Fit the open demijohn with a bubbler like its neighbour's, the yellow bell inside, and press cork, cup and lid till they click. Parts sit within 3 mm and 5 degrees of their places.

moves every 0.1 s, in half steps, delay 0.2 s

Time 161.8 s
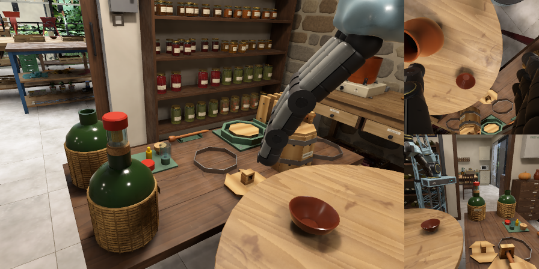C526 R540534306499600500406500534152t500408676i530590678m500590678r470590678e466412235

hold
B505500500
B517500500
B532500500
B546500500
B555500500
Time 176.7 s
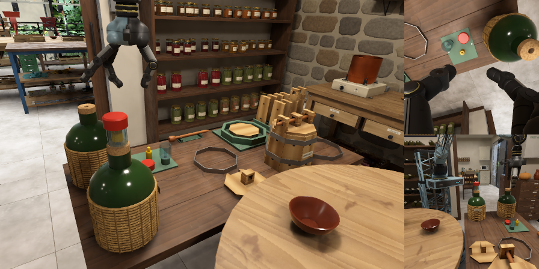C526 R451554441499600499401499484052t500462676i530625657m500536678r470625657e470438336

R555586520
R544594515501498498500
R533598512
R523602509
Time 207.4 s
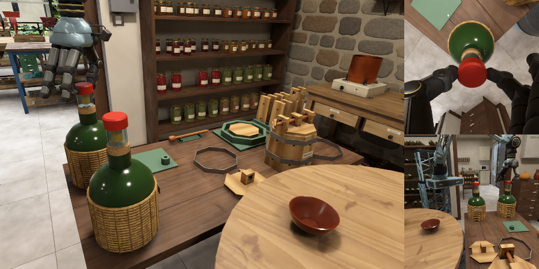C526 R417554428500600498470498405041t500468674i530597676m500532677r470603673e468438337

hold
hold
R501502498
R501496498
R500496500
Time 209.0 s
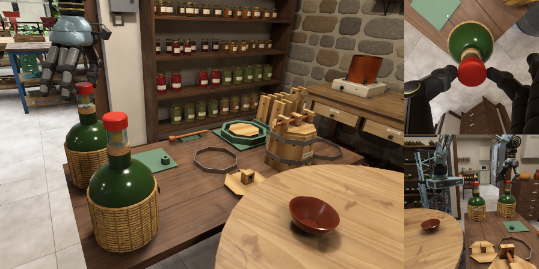C526 R417554428500600498470498405046t500465675i530597676m500534678r470604673e468438337

R501490498t500488501i500516490m500511500r500514490
R500474500t500487501i500516490m500512500r500510493
R500458500i500515489
R500434500i500512491r500510492
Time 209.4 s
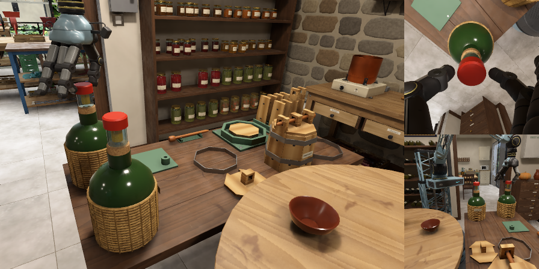C526 R417552428500600498470498405062t500457676i530609669m500542678r470611668e468437336

R501416498i500508493r500509492
R500414500r500505495
R500426500i500501499r500505496
R500446500i500505496
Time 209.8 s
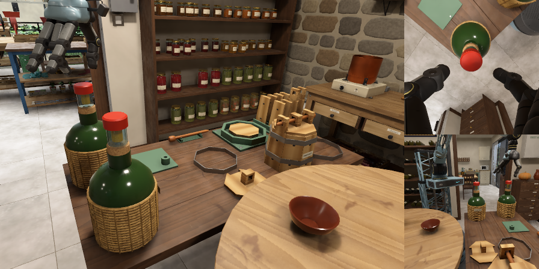C526 R417538428500600498470498405074t500451676i530623659m500548678r470621661e467433332

R501466498i500505496
R500484500r500504496
R500494500
Rr500503497
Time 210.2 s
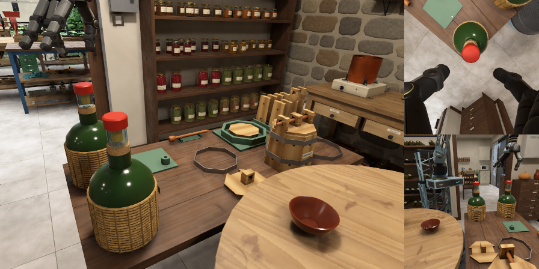C526 R417527428500600498470498405074t500450676i530625657m500548678r470623659e466430328

R500500500r500504496
hold
hold
hold
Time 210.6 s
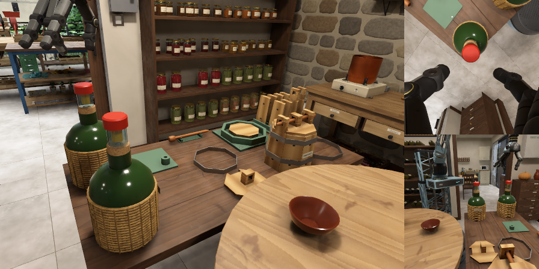C526 R417527428500600498470498405074t500450676i530623658m500548678r470622660e465430328

hold
hold
hold
hold
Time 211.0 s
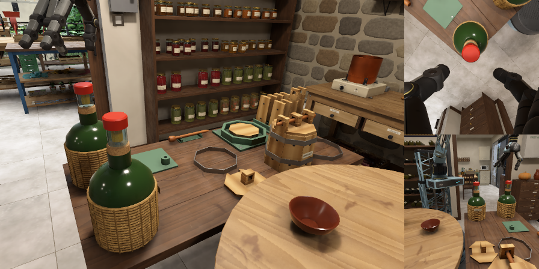C526 R417527428500600498470498405074t500450676i530623658m500548678r470622660e465430328

done
